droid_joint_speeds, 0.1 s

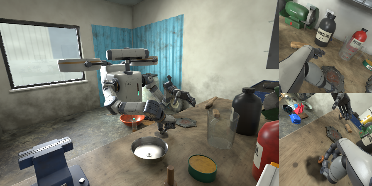R joints 74 25 -52 45 104 -94 -79, 527 -116 6, -2 15 -99, -14 98 15, 0, tips 18 37 106, 19 52 107, 6 45 63, -10 42 56, -22 42 51. L joints 19 26 -10 139 19 -79 87, 477 115 99, 54 -68 -50, -81 -58 -8, 96, tips 15 12 123, 21 -106 124, 4 -106 125, -13 -107 122, -28 -104 102. Torso joints 500. Camera 972 -635 393, -76 61 -24, 63 77 -4

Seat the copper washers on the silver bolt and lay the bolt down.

[-0.05, 0.02, 0.01, 0.04, 0.00, 0.02, -0.01, 1.00, 0.000, 0.000, 0.000, 0.000, 0.000, 0.000, 0.000, 0.000, 0.000, 0.000, 0.000, 0.000, 0.000, 0.000, 0.000, 0.00, 0.00, 0.00, 0.00, 0.00, 0.00, 0.00, 0.00, 0.000, 0.000, 0.000, 0.000, 0.000, 0.000, 0.000, 0.000, 0.000, 0.000, 0.000, 0.000, 0.000, 0.000, 0.000, 0.000]
